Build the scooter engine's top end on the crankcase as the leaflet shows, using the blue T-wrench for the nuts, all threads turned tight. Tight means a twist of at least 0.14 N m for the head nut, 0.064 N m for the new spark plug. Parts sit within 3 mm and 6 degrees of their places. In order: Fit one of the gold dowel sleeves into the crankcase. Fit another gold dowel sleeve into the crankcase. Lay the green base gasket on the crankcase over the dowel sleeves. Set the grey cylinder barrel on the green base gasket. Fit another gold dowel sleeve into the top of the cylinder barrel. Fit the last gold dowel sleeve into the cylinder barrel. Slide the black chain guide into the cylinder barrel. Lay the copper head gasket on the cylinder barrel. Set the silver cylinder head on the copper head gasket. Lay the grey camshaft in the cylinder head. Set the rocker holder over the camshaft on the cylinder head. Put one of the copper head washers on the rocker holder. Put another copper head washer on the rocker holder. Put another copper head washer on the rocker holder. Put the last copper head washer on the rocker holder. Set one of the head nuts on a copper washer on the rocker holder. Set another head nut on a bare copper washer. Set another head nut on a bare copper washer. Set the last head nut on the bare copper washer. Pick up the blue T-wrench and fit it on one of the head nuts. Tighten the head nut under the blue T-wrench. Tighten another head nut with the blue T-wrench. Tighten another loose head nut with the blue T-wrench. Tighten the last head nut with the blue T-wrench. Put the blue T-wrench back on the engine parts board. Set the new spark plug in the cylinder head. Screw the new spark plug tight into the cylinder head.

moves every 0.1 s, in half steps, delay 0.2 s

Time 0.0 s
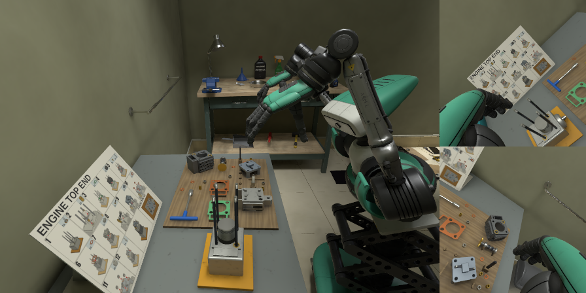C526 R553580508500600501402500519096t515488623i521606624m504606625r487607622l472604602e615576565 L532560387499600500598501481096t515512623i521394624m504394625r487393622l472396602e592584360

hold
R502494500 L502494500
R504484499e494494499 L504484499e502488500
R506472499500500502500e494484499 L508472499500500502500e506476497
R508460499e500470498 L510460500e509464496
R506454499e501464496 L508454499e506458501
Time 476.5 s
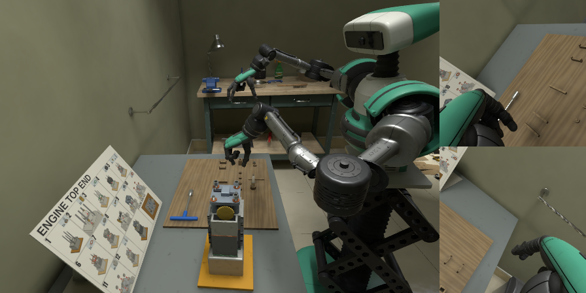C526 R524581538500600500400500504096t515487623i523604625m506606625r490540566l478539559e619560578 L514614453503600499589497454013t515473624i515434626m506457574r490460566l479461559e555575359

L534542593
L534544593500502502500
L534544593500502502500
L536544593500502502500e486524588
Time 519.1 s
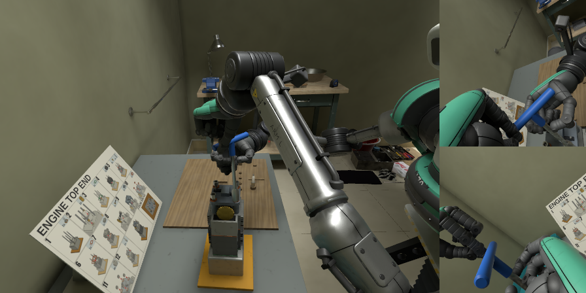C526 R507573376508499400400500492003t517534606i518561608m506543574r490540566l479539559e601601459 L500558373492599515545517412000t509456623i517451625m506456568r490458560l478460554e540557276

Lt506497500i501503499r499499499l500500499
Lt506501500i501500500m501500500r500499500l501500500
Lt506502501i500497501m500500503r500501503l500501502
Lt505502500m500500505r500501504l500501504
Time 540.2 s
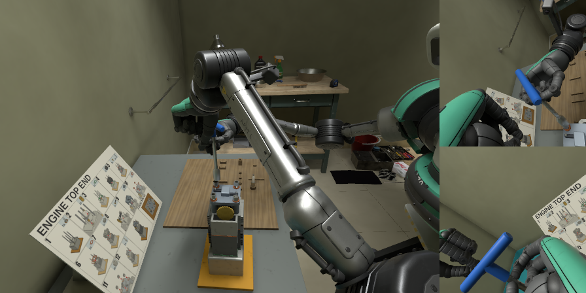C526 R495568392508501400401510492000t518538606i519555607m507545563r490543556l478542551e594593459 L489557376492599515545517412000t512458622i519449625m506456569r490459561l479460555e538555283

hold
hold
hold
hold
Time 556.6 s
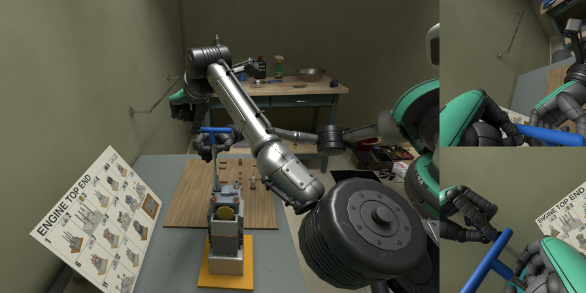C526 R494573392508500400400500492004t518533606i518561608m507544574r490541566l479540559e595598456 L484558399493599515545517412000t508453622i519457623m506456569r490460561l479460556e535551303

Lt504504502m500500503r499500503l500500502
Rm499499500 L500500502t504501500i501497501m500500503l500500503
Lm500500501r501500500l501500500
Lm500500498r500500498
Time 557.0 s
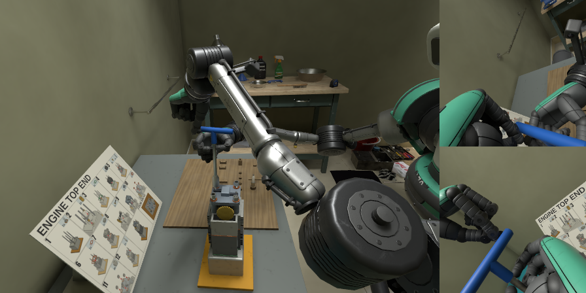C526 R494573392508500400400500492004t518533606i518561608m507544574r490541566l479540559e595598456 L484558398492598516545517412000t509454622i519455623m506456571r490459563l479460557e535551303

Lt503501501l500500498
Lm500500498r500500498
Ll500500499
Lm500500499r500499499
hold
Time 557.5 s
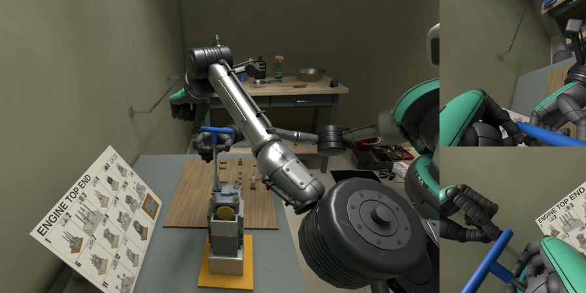C526 R494573392508500400400500492004t518533606i518560608m506543574r490541566l479540559e595598456 L484558398492598516545517412000t509453622i520455623m506456569r490459561l478460556e535551303

Lt502502500i501497501
hold
L502498502
L504498511
L508500521i501496502
Rm500501500 L512500522
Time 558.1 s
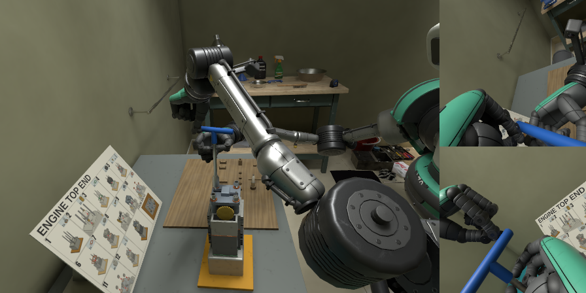C526 R494573392508500400400500492004t518533606i518560608m506543574r490541566l479540559e595598456 L484558399492598516545517412000t509453621i521455623m506456569r490459561l479460555e535551304

L512498518
L508498511
Rt500501500
hold
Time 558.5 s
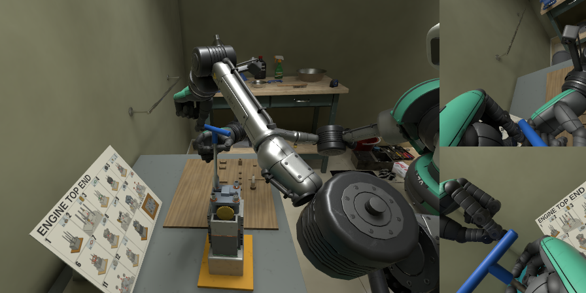C526 R494573392508500400400500492004t518533606i518560608m506544574r490541566l479540559e595598456 L486558403492598516545517412000t509453621i521454624m506456569r490459561l479460555e535551306

hold
hold
hold
Li500498501
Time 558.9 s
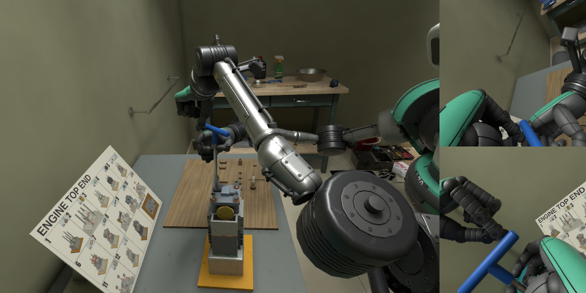C526 R494573392508500400400500492004t518533607i518560608m506544574r490541566l479540559e595598456 L487558403492598516545517412000t509453621i521454624m506456569r490459561l479460555e535551306

hold
L507500507
L515500513t502502501i500497501
L519498515m500500501r500500501
Rt500502499 L523498512
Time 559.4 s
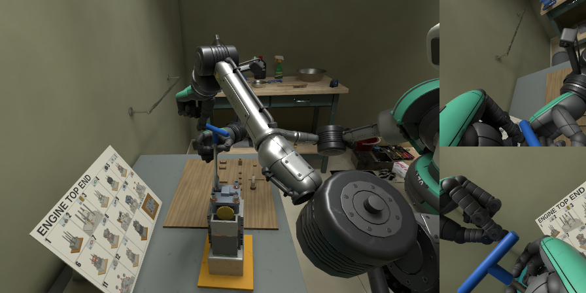C526 R494573392508500400400500492004t518533607i518560608m506544574r490541566l479540559e595598456 L488558404492598516545517412000t509454621i521455624m506456569r490459561l479460555e535551307

L518500509
Ll500500501
hold
hold
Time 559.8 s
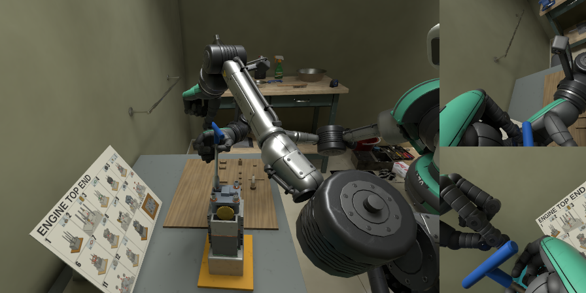C526 R494573391508500400400500492005t518532607i518560608m506544574r490541566l479540559e595598456 L491558406492598516545518412000t509454621i521455624m506456569r490459562l478460556e535551306

Rt500503498
L503498504
hold
Li501496502
Rt500504498 L507500505
L518500507
L525498505i501497501l501500499
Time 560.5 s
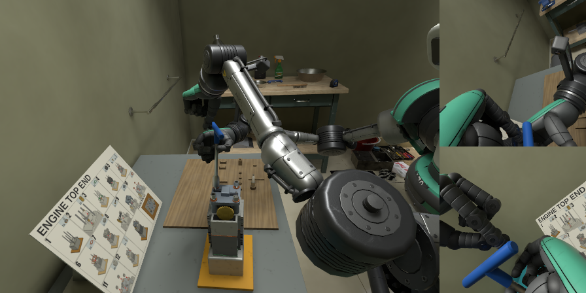C526 R494573391508500400400500492005t518532607i518560608m506544574r490541566l479540559e595598456 L491558406492598516545517412000t509454621i521455624m506456569r490459562l478460556e535551307

L529498505m500500499r500500499
L525500503t501501500
Rt500505497 Li501500500
Rt500505496 Li501501500
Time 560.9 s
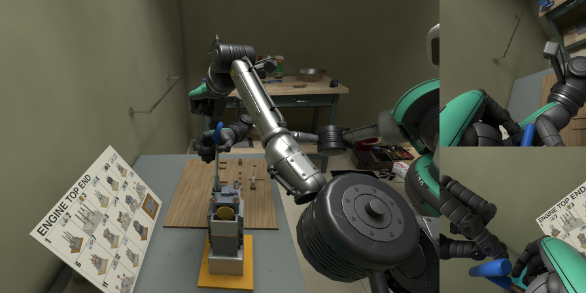C526 R494573391508500400400500492005t517532607i518560608m506544574r490541566l479540559e595598456 L495558406492598516545518412000t509454621i521453624m506456569r490459561l479460556e534551305

hold
Rt500506496 Lt503487495i501516493
Lt505473486i505527483m500500499r500500499l500499499
Rt500506496 L499498504t506471483i510531478m500500497r500500497l500499498
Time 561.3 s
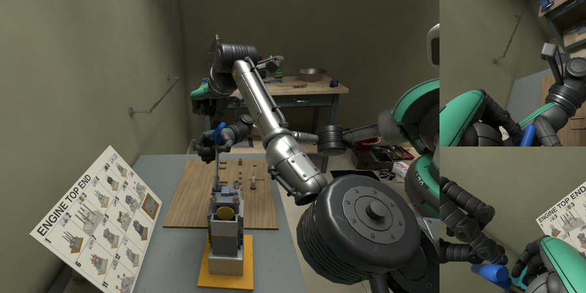C526 R494573391508500400400500492005t518532607i518560608m506544574r490541566l479540559e595598456 L496558406492598516545518412000t509453620i519454624m506456569r490459561l479460555e534551305

L482498501t506483491i510521487l500499498
Rt500506495 L475482499t504495499i506507496m500500497r500499497l500499498
L477460496t503504503i504495503m500500497r500499497l500499498
R500498508500498500500 L492456477t503511505i503484508m500500497l500499498e503474493
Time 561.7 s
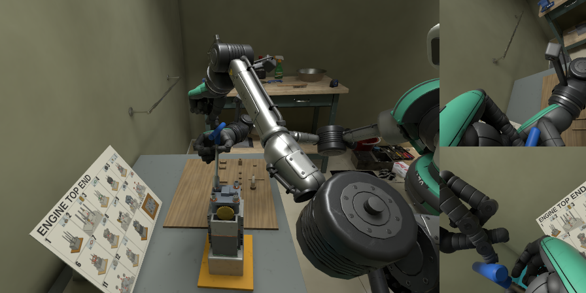C526 R494573391508500400400500492002t518535606i518560608m506544574r490541566l479540559e595598456 L493556406493598516545517412000t508445617i520467618m506454567r490458558l478459553e535551307

R501498508500494500500m500499501 L512478447t502510504r499499498e501492451
R501498508500490500500t499502498 L526500422m500502500r499500501l500500501e501514420
R499498506500488500500t499502498 L534512412t501498499i500502499m500502503r500501503l501501503e507524407
R499500504t500502498m501499500 L535524414t502494498i501506498m500502504r500501504l501502503e511530410
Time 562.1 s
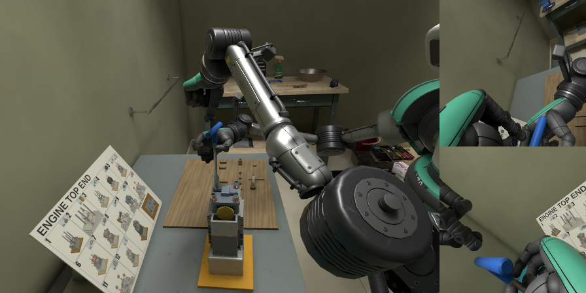C526 R494573392512500401401500488002t517535605i518561608m506544575r490541566l479540559e593597455 L494551396492598516545518412000t509455621i523452625m506455564r490457556l478458551e535549298

R499500506500496500500 L533524418t502494498i501505498r500501503l501501503e517524417
Rt500502498 L530520431t501494498m500500502r500500502e521518427
R501500504 L523514449t501497499i499500499l500500501
R502498500t500499502m499501500 L514510469t501497499i499501499r500500501
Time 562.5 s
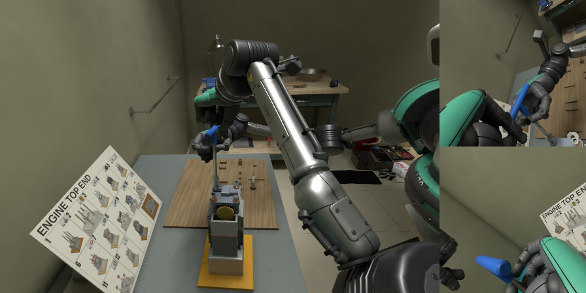C526 R494573393515500401401500485001t517536604i518561608m507543575r490541566l479540559e592597454 L501556379491598516545518412000t510450620i524457623m506457568r490459560l479460555e539554280

Rt500498503 Lt501497499i499502499m500499498r500500498l500500498
L502500498t502496499i500503499m500500497
Rt500498501 Lt501505503i498495502m500500497r500499497l501499498
Lt501507503i497493502m500500497r500499498l500499498
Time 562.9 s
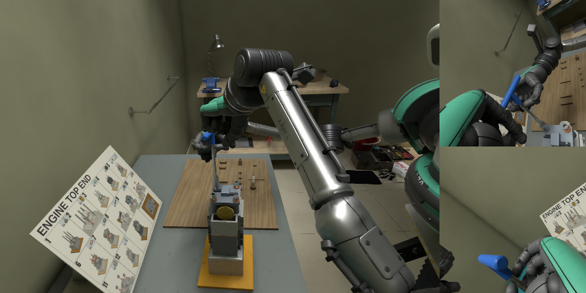C526 R494573393516500401401500484003t517534606i518561608m506544574r490541566l479540559e592597454 L503557375492598516545518412000t511448619i523458622m506456567r490459559l478460554e540555276

Lm500500499r500499500l500500499
Li499497501m500500502r500500501l500501501
R500500498 L502498498r500501502
Lm500500502l501500502
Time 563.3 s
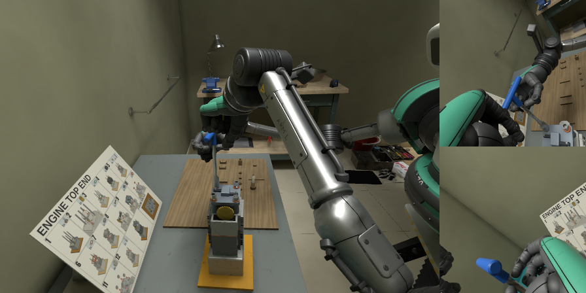C526 R494573393516500401401500484004t517533607i518561608m506544574r490541566l479540559e592597454 L503557375492598516545518412000t510452621i521453624m506456565r490458558l478459553e540555276

R500500498 L500498498m500500501
Lr500500501
Lm500500501
Lt502504501
Li501498501
hold
R504500499 Li501497501
hold
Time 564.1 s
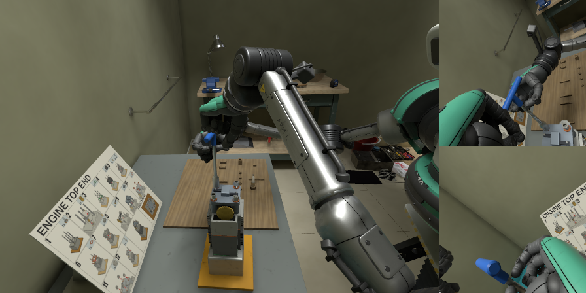C526 R494573392516500401401500484004t517533607i518561608m506544574r490541566l479540559e592597454 L503557375492598516545518412000t510453621i521453624m506456568r490459560l479459555e541555276

hold
R500498500
Rt501505500i501495500
Li500499500
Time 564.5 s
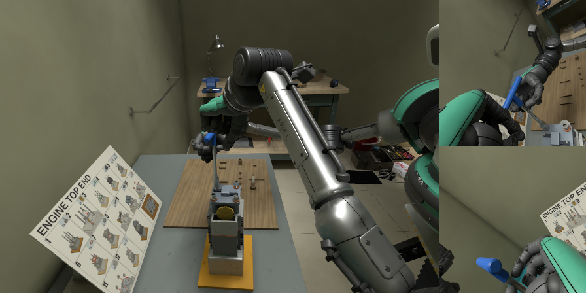C526 R495573392516500401401500484004t517533607i518561608m506544574r490541566l479540559e592597454 L503557375492598516545518412000t510454621i522452624m506456568r490459560l479459555e541555276

Ri500495500
Rt500498499i500499499
Rt501506495i502492495m500500498r500500499l500500499
Rt502515490i504485489m500500497r500500497l500500497 Lt502501501
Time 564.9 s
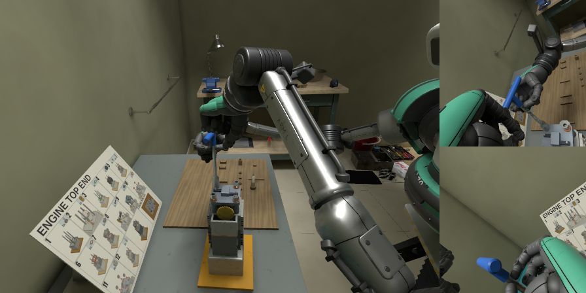C526 R495573392516500401401500484000t518536607i519557609m506544574r490541566l479540559e592597454 L503557375492598516545518412000t510455621i522451624m506456568r490459560l479459555e541555276

Rt503521486i504481486m500500497l501500497
Rt503519488i504482488m500500497r500500497
R500496500t502519488i504481487m500500497r500500497l501501498 Li499500500
R500492500m500500497l500500498
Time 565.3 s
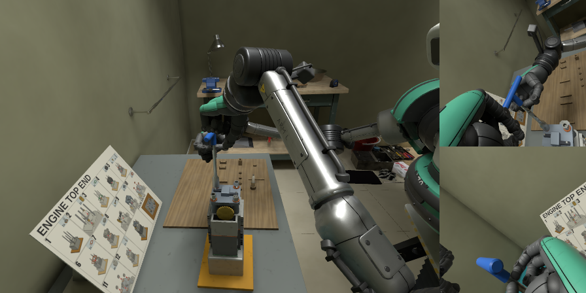C526 R495573392516500401401500484000t518538604i519555607m506544571r490541563l479540556e592597454 L503557375492598516545518412000t510454622i522451624m506456568r490459560l479459555e541555276

R502490500t503519488m500500497r500500497l500500498
Rm500500497l500500498
Rm500500497r500501497l500501498
R500498500
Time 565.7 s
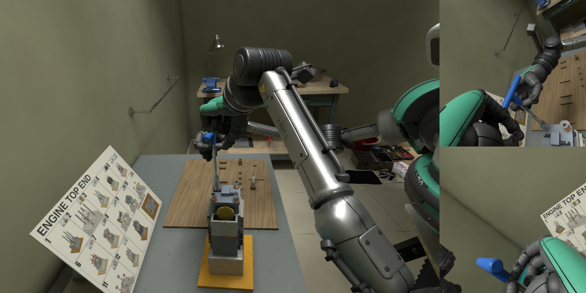C526 R495572392516500401401500484000t518538605i519554607m506544567r490540560l479540554e592597454 L503557375492598516545518412000t510455622i521451624m506456568r490459560l479459555e541555276

Rm500500497r499501498l500501498
R500492500
R500484500
R506474499500502500500m500501499r500501499l500501500
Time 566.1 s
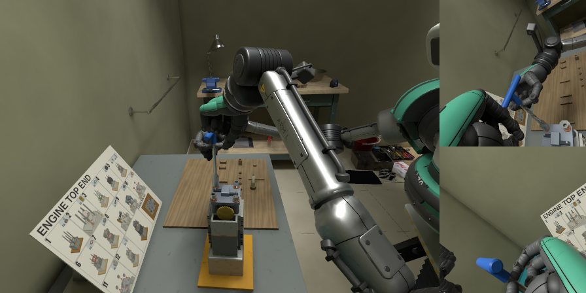C526 R495572392516500401401500484000t518538605i519554607m506544564r490542557l478541551e592596454 L503557375492598516545518412000t510455622i521451624m506456568r490459560l479459555e541555276

R514470499500506500500
R530476498500512500500
R548488495500518500500 Lt501501500
R558496493500520500500
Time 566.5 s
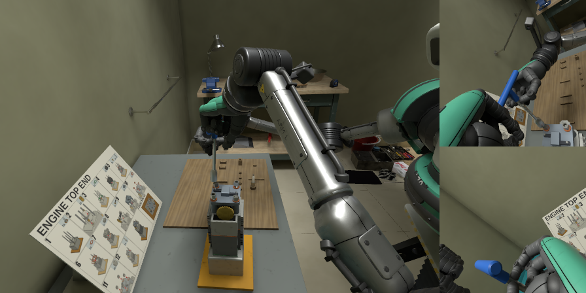C526 R496567392512500401401500488000t517538605i519554607m506545562r490542556l478542551e595596458 L503557375492598516545518412000t510455622i521451624m506456568r490459560l479459555e541555276

R554498494500518502500 Li501500500
R538498495500512502500
R518498497500506500500 Lt502501501
hold
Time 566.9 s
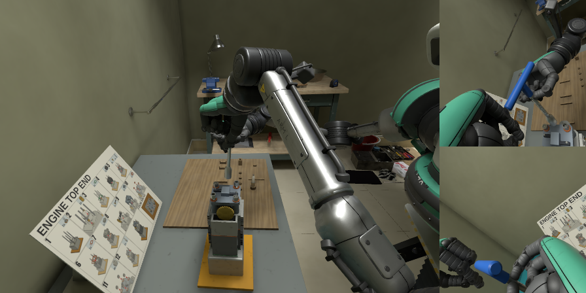C526 R507566391498501400400499502000t517538605i519554607m506545562r490542556l478542551e607597467 L503557375492598516545518412000t510455621i521451624m506456568r490459560l479459555e541555276

hold
Li499500500
Lt502500500
hold
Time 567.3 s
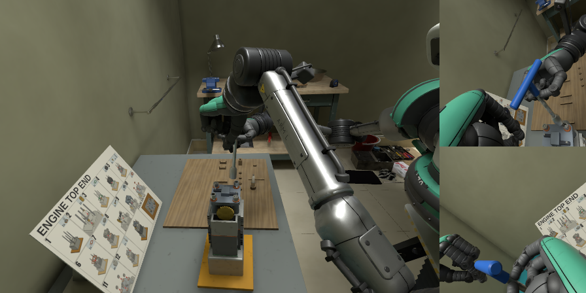C526 R508566391497500400400500503000t517538605i519554607m506545562r490542556l478542551e608597467 L503557375492598516545518412000t510455622i522451624m506456568r490459560l479459555e541555276

hold
R502504500499500496500e503490507
R502508498498502490500e506488511
R502508500496504489500e508490511
R504510499496504491500 L502500500
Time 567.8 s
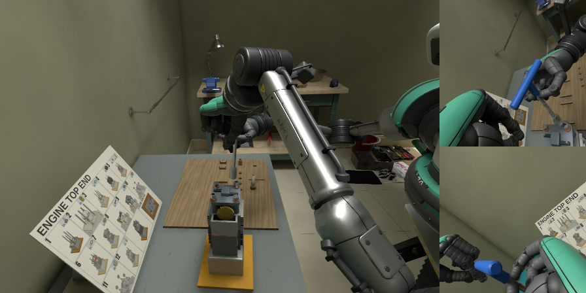C526 R508567391497500400400502503000t517538605i519554607m506545562r490542556l478542551e609595468 L503557375492598516545518412000t510455622i521451625m506456568r490459560l479459555e541555276

R502504500499502494500
hold
hold
hold
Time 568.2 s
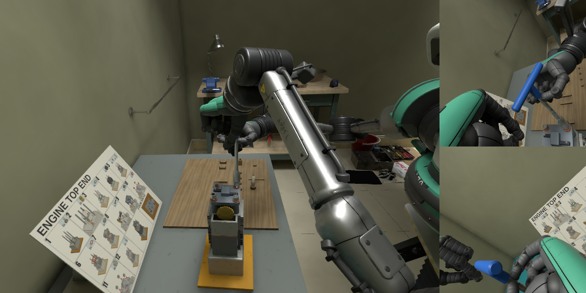C526 R508568391494498400400508505000t517538605i519554607m506545562r490542556l478542551e609594469 L503557375492598516545518412000t510455622i521451625m506456568r490459560l479459555e541555276

hold
R502500500
R502502500498502500500
R500504500
R500504500500500500500t504519489i504481485
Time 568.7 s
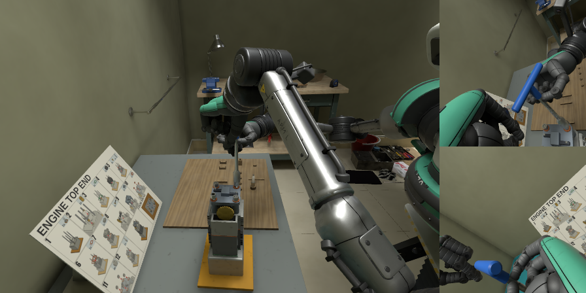C526 R508569391494498400401508506000t517538605i519554607m506545562r490542556l478542551e610595469 L503557375492598516545518412000t510455622i521451625m506456568r490459560l479459555e541555276

R500504500
R502504500
R502502500
hold
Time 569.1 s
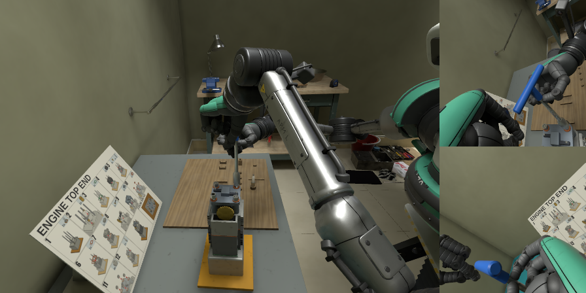C526 R508570391494498400401508506000t517538605i519554607m506545562r490542556l478542551e610595469 L503557375492598516545518412000t510455622i521451625m506456568r490459560l479459555e541555276

hold
R500504500 L512494512
R500508500 L525488524
R500510500 L533482534
R502510500t503514492i503485489 L538480542
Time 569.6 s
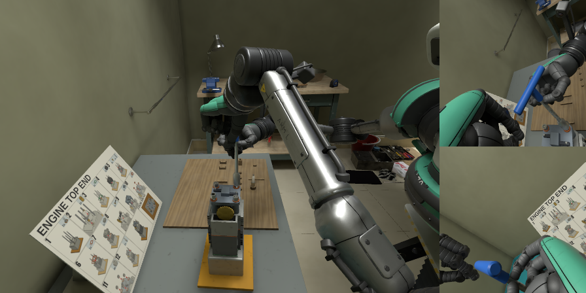C526 R508571391494498400401508506000t517538605i519554607m506545562r490542556l478542551e610596469 L505556376492598516545518412000t510455622i521451625m506456568r490459560l479459555e540555277

Rt501505498i501494497 L541480543
Rt500499500i500501500 L540478541
Rt500499500 L535482536
Rt500499499i500501499 L528486529498500500500
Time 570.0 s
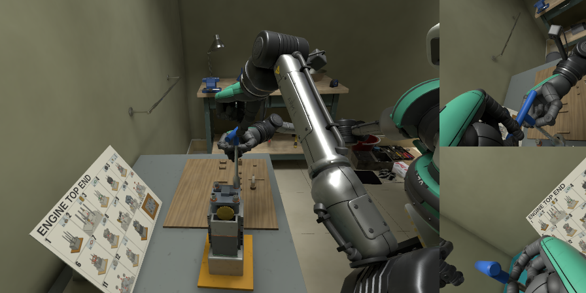C526 R508573391494498400401508506000t517537606i519555608m506545562r490542556l478542551e611597468 L513552385492598516545518412000t510455622i521451625m506456568r490459560l479459555e538551284

Rt501498499i500502499 L517492517
Rt501498500 Lt501501500
Rt500498500i500502500
Rt500500501i500502501m500499503r500499502l500499501
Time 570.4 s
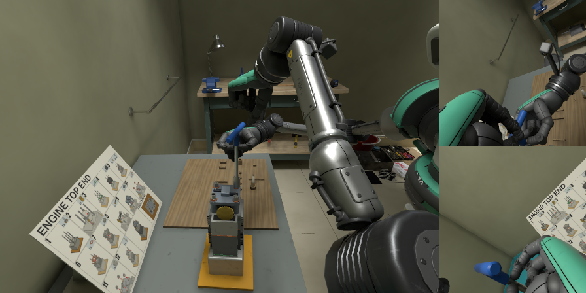C526 R508572391494498400400508506001t517535605i519557607m506545562r490542556l478542551e611597468 L518550390492599515545517412000t510455622i521451625m506456568r490459560l479459555e537549288

Ri499502501m500499506r500500503l501498503
Rt500500501m500500506r500499503l501497504 Lt502500501
Rm500500506r500499506l500500504 L500502500
R500500500500496502500m500500502l500499503 L500514500
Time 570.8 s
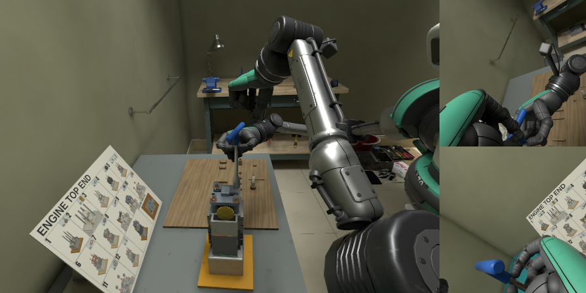C526 R508572391494498400401508506002t517534606i518560608m506544567r490542559l478540553e611597468 L517550390492599515545517412000t510455622i521451624m506456568r490459560l479459555e537549288

R498502500501492506500t500499500m500500502r500499505l500500502 L500530500
R498502498501488508500m500500502r500500502l500500502 L500538498
R500502498502484510500r500500502 L497536496e503512483
R500502498501486508500m500500502l501500502 L487520484
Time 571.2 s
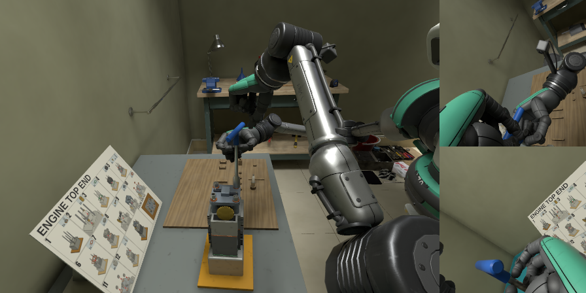C526 R508573391498498400400505502003t517534606i518560608m506544571r490540565l478539557e609599466 L518554390492599515545517412000t510455622i521451625m506456568r490459560l479459555e537552287

R500500498501488506500m500500502 L474506472
Rm500500502 L464498472
R500500500 L455500480
L442500497
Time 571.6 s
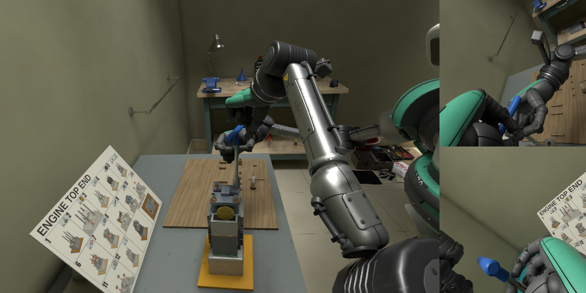C526 R508573390508499400400500492003t517533606i518560608m506543573r490540566l479540559e606601463 L513558386492599515545517412000t510455622i521451625m506456568r490459560l479459555e538554282

L433500513
L442500539
L459500561
L490500575
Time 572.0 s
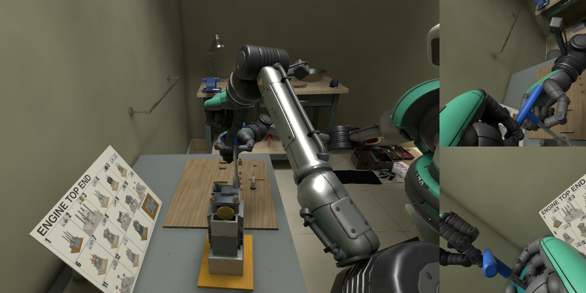C526 R508573390508499400400500492004t517533606i518561608m506543574r490540566l479540559e606601463 L503558386492599515545517412000t510455622i521451624m506456568r490459560l479459555e537554285

L518498576e494486556
L546498560e498484535
L565498541
L576496512
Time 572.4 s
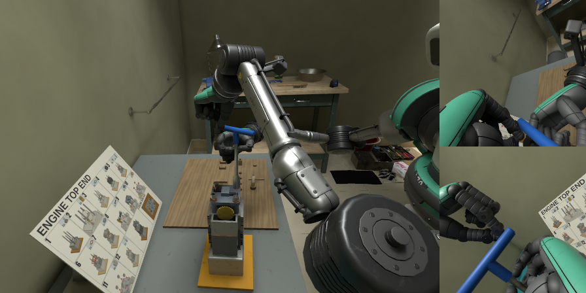C526 R508573390508499400400500492004t517533606i518561608m506543574r490540566l479540559e606601463 L500558402493599514545516412000t510455622i521451624m506456568r490459560l479459555e535551300

L574500484i501503499
Rt500501500 L561500456i500501500
L543500437t503495498i501507498
L512498426t501501500i499500500m500500497r500499498l500500498
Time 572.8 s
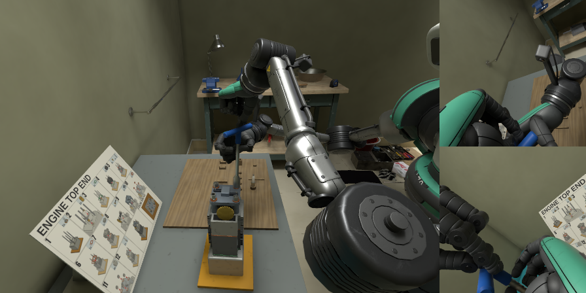C526 R509573390508499400400500492005t517532607i518561608m506543574r490540566l479540559e606601463 L516558403492598515545517412000t510454622i522451624m506456568r490459560l479459555e535551295

L486500425500500498500m500500498r500500499l500500499e516506434
L459500436t501502501m501500500e513510451
L444498454m500500501l500500501e507510474
L457500478m500500501r500500501e502506491
